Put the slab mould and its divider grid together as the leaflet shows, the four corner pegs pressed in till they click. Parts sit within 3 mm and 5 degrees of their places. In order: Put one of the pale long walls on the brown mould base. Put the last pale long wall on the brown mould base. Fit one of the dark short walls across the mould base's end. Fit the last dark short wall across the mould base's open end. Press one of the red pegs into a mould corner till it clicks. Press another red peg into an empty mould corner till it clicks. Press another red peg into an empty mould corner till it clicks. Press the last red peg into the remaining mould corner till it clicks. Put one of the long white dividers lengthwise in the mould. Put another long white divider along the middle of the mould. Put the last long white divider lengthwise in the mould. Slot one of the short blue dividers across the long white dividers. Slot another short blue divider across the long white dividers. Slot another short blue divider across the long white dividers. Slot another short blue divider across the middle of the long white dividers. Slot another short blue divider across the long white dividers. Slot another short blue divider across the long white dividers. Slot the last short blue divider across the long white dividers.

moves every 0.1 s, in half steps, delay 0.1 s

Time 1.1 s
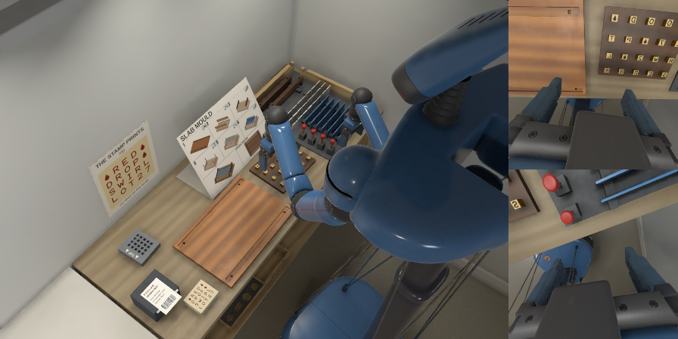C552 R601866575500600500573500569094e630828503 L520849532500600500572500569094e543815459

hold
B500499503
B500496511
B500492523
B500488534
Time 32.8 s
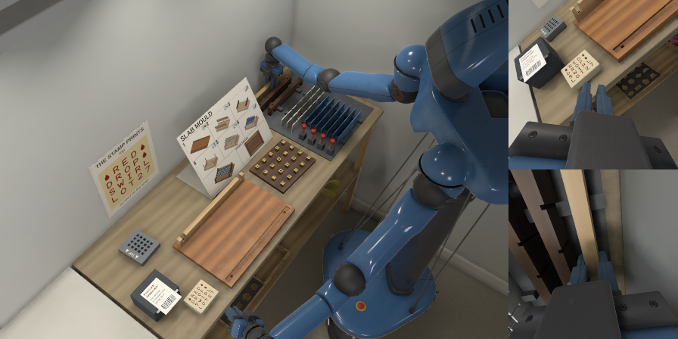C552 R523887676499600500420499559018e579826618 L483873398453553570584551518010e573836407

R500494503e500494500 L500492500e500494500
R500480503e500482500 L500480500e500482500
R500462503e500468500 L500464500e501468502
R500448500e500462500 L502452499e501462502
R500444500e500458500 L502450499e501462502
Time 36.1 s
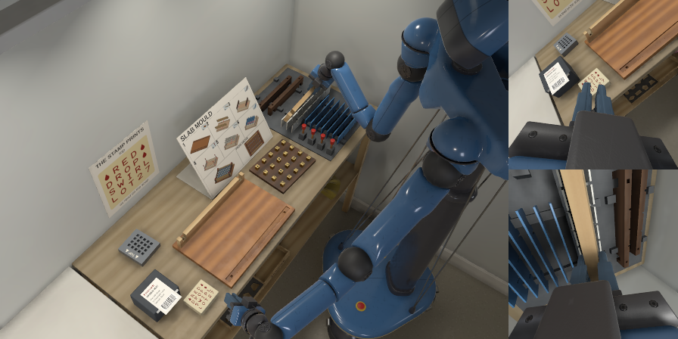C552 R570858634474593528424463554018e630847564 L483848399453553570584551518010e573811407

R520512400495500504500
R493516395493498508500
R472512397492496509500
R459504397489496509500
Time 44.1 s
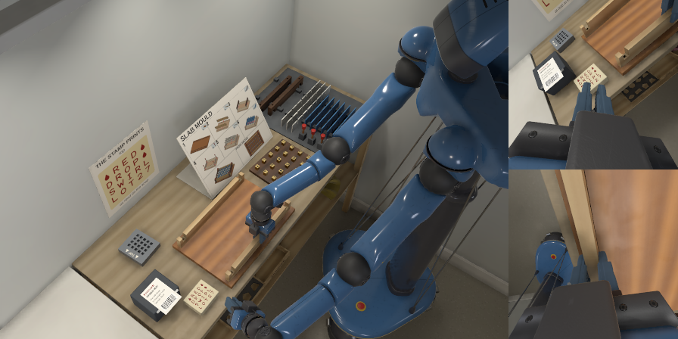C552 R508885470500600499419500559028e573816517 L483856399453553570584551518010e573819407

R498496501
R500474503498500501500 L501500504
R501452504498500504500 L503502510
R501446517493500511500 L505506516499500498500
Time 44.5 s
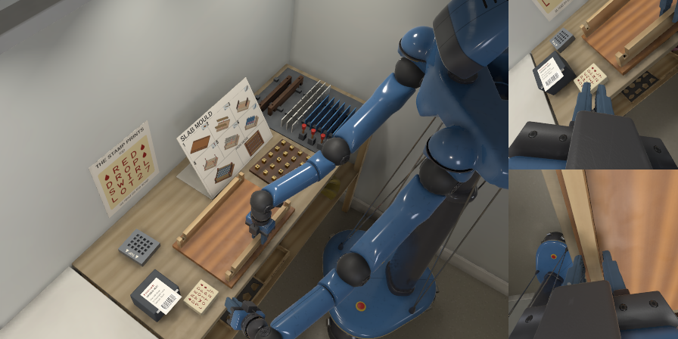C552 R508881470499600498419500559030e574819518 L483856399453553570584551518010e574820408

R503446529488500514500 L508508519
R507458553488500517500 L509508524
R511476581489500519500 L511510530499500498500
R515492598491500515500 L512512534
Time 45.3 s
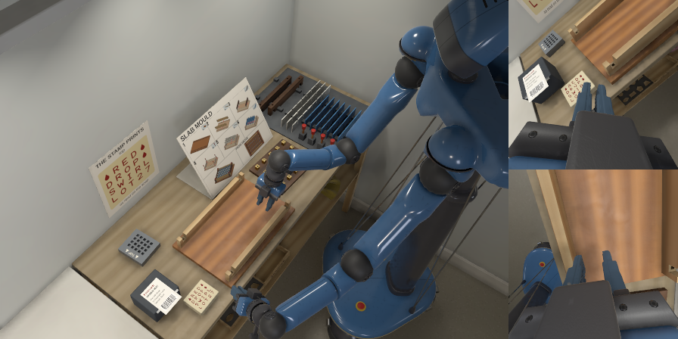C552 R513870502480597488420491559030e593844542 L488861412454556569585549517010e581832418

R519502607503500503500 L519508536499500498500
R519502607 L522508537
R518502606503500503500 L522506534500502497500
R518502606 L522504534
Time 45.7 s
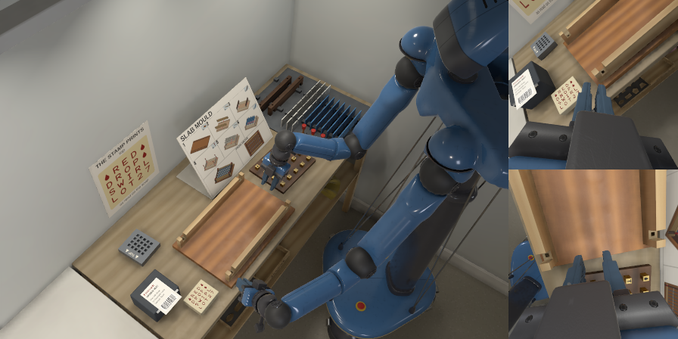C552 R517871522478597488420489559030e599848550 L492863418455557569586549516010e585837422

R518500606504500502500 L522504534499500498500
R518500606 L523504535
R518500606504500502500 L525502534499500498500
R518502606504500502500 L526502533
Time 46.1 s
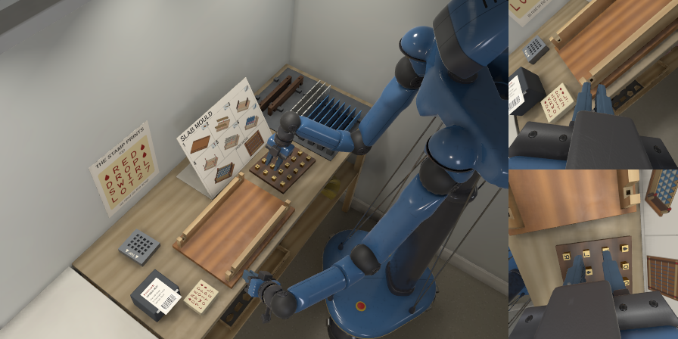C552 R521871546476597489420487559030e606851558 L497864426456558568587547516010e590842428

R518502606504502502500 L525502531
R517500604504502502500 L525500531499500498500
R515500606504500502500 L526500533
R515500606 L528498532
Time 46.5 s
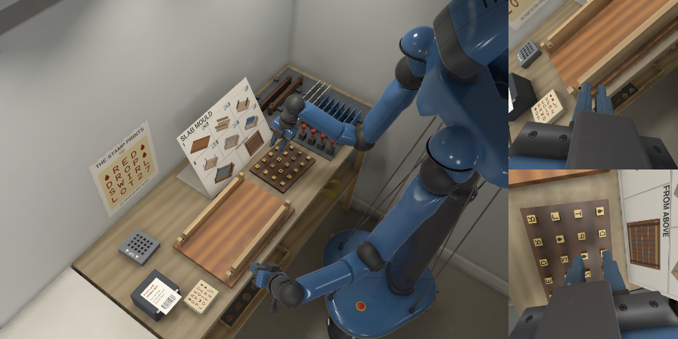C552 R526871572474596492421484559030e610852565 L504864434456560567587547515010e598847434

R515502606504500499500 L527498530
R513500605506500501500 L527496530500500497500
R511500607 L528496529
R509500608504500499500 L528496529
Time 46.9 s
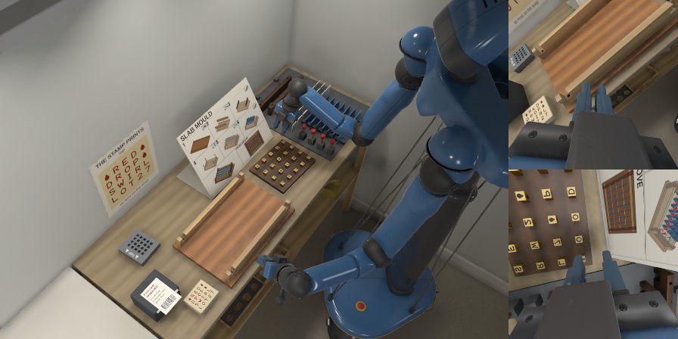C552 R529871593474596494421482558030e610852570 L509864440457560567587546515010e603849437

R508502606 L529496530500500500500
R508500606 L531494529499500498500
R507500607503502500500 L531492526
R505500606 L527492524
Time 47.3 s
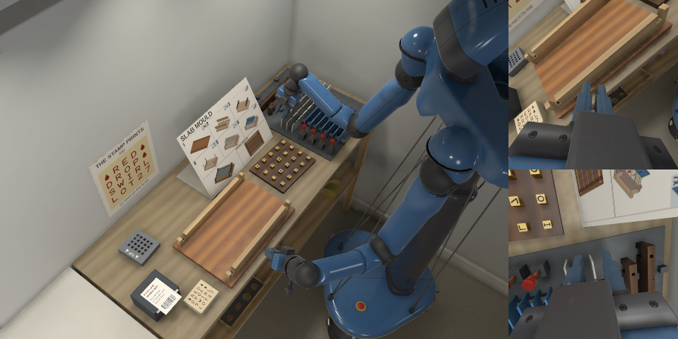C552 R532871617474596495420482558030e606849579 L516863446457561567588545515010e609852442

R504500604504500499500 L526494523500500500500
R503500606 L525494521
R500500605502500499500 L522494518
R500500605496500495500 L521494517
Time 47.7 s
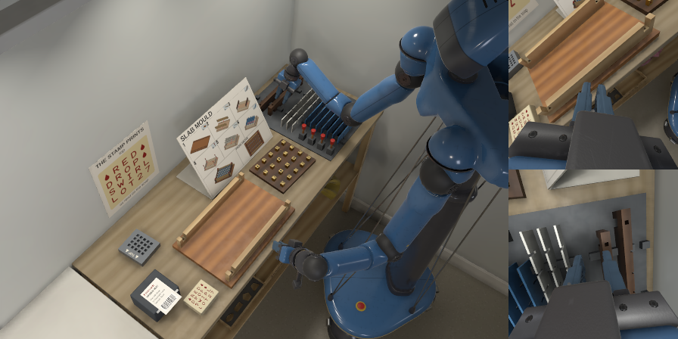C552 R533872644475597497420481558030e600842595 L523861452457561566588545515010e616854445

R500504602492500491500 L517496515499500498500
R498508594488500489500 L512496511
R497512577486500486500 L509496508
R498514555487500487500 L508498507
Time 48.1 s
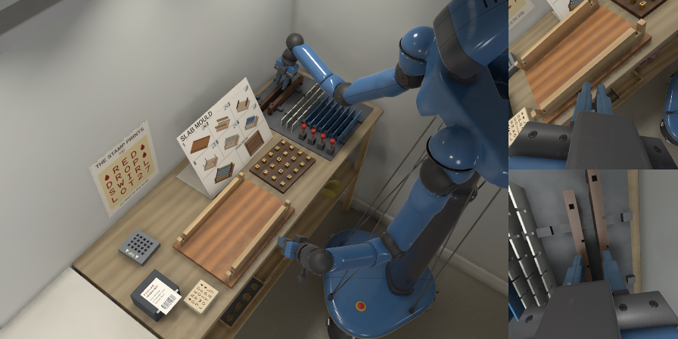C552 R533874665482598488419492558030e592826612 L526860455457562566588545515010e619854447

R501516533491500492500 L505500503
R500514516496500495500 L504498502
L503498500
hold
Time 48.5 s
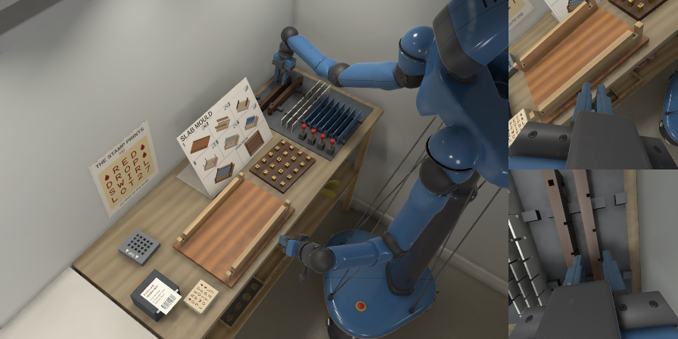C552 R534877672488598482419501558030e589818619 L527860456457562566588545515010e619854447

hold
hold
R500516500
R500534500
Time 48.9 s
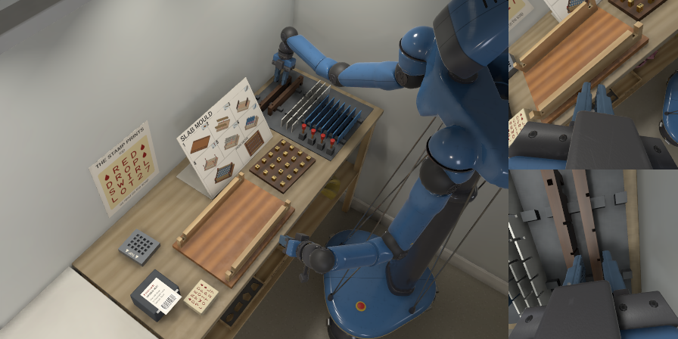C552 R533877672487598483419500559030e589818618 L527860456457562566588545515010e619854447

R500542500
R500542500
R500534500
R500522500
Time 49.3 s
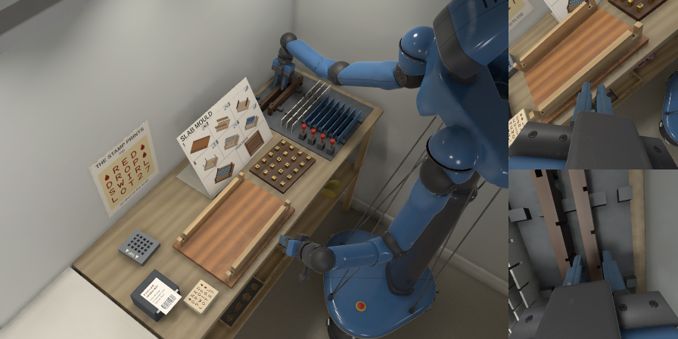C552 R533887672488598482419500558030e588817619 L527860456457562566588545515010e619854447

hold
hold
hold
R502500499
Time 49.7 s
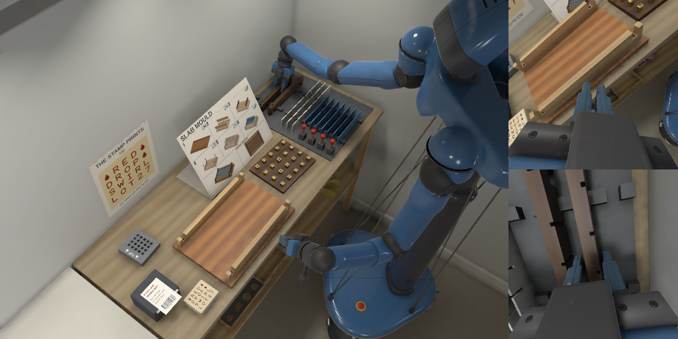C552 R533888672488598483419500559030e588816620 L527860456457562566588545515010e619854447

hold
R500500500500500500470
hold
hold
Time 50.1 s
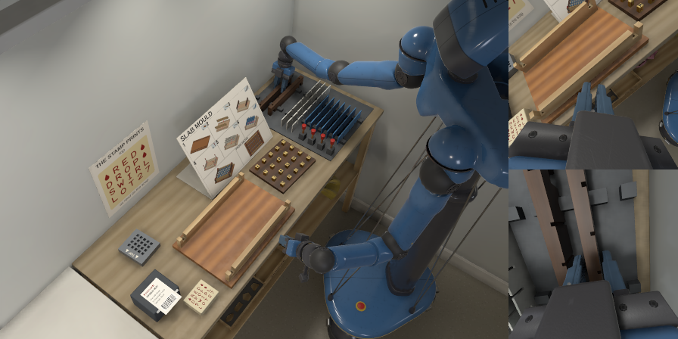C552 R533888672488598483419500559030e588817619 L527860456457562566588545515010e619854447

hold
hold
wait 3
R500496500 L500496500
R500484500e500484500 L500484500e503484500
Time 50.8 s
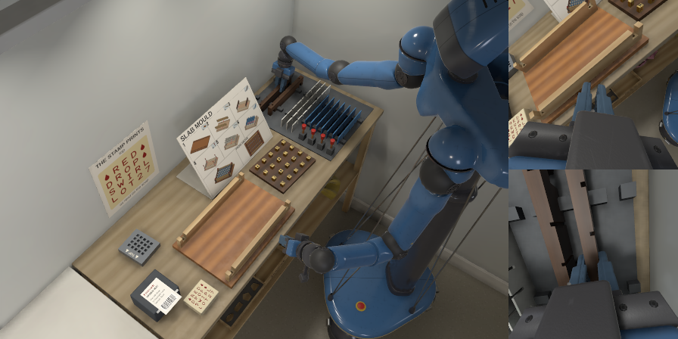C552 R533888672488598483419500559018e588817619 L527860456457562566588545515010e619854447

R500472500e500470500 L500472500e503470500
R500470500e500468500 L502474499e503470500
R502482499e500484500 L502488499e503484500
L502496499
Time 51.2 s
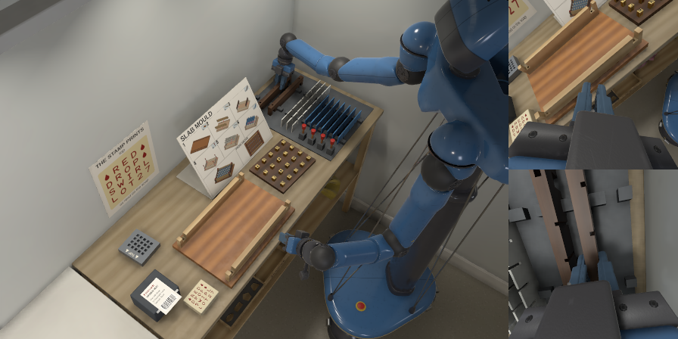C552 R533883672488598483419500559018e588811619 L527855456457562566588545515010e619849447

hold
hold
hold
R500474500501502502500
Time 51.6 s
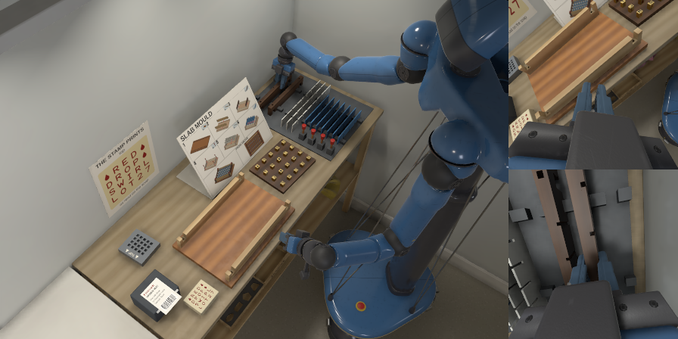C552 R533883672488598483419500559018e588811619 L527855456457562566588545515010e619849447

R500450500504502505500
R505440496509500508500
R507438492513500513500
R510440484515502516500
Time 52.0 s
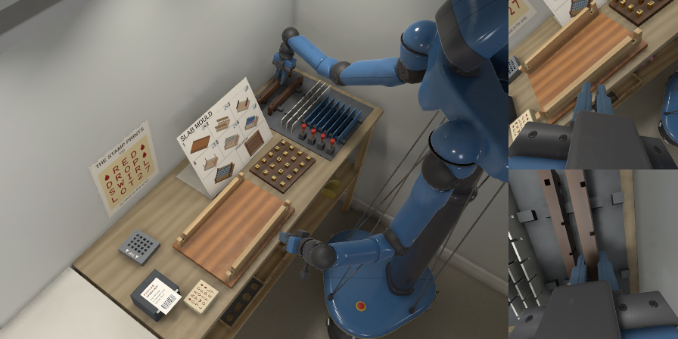C552 R534873672483598488420493559018e593820614 L527855456457562566588545515010e619849447

R520450471517504517500
R532462457517504517500
R543478442511506514500
R553492432505508509500
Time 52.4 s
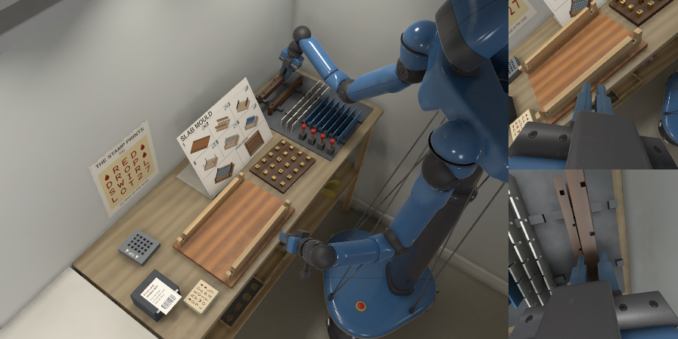C552 R538864666472596501423477559018e600831604 L527855456457562566588545515010e619849447

R558502425499508506500
R562506420497508503500
R562506417497508503500
R559506417495508504500
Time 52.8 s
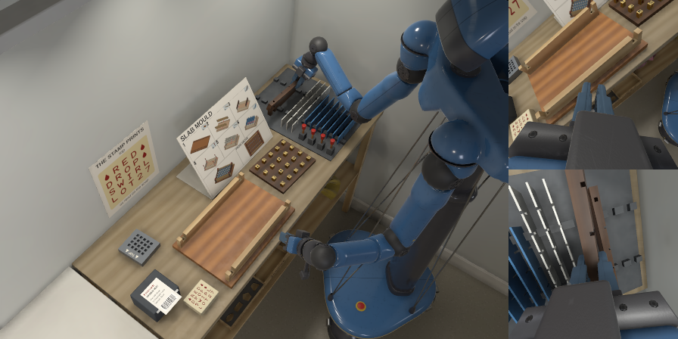C552 R550863649467594505428472563018e612843589 L527855455457562566588545515010e619849447

R552506412495510504500
R544504408494514505500
R527500402492518506500
R507496400492522509500
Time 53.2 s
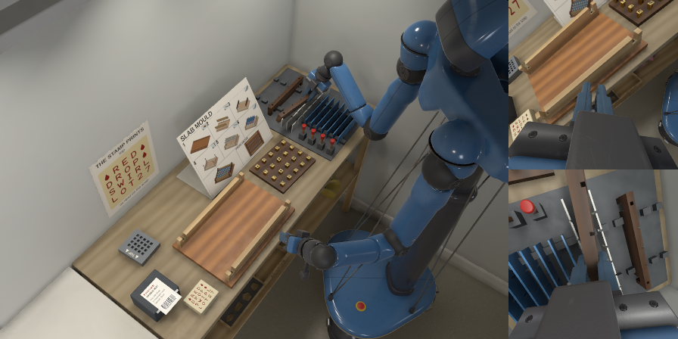C552 R562864627464593506436471571018e628849567 L527855455457562566588545515010e619849447

R487492400489524512500
R470488401486526511500
R459488404485526510500
R456490407483526511500
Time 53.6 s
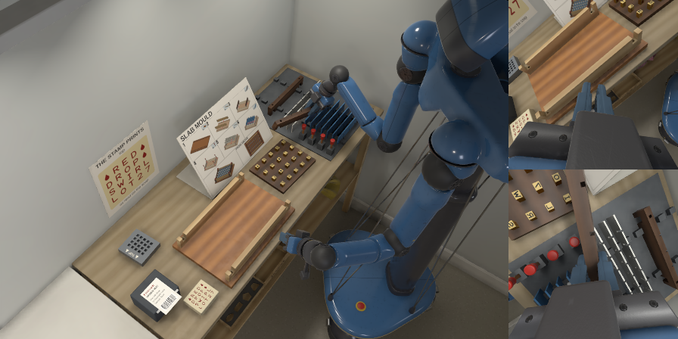C552 R559862608459591506451472583018e635850559 L527855455457562566588545515010e619849447

R456490407483528511500
R457490408483528508500
R457492411485526507500
R457494414485524507500
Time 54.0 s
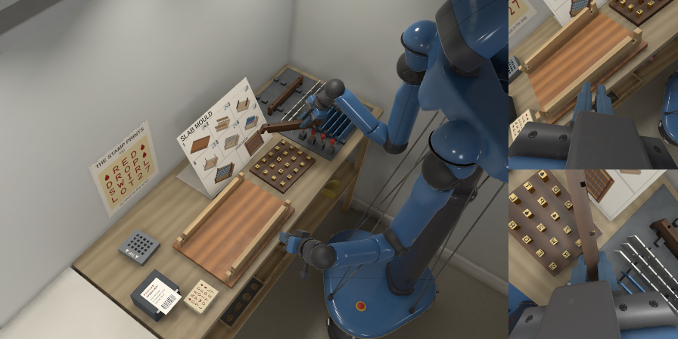C552 R549860585454589506475481595018e639850558 L527855455457562566588545515010e619849447

R457496414484524505500
R460498414484526503500
R460498414486526501500
R460498414486524501500
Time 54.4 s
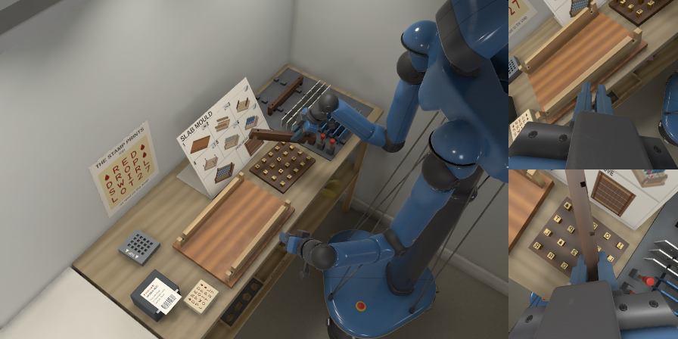C552 R539859566452588506495490599018e634850560 L527855456457562566588545515010e619849447

R461500416486524501500
R461502416487526500500
R460502414486526498500
R460500412486526498500
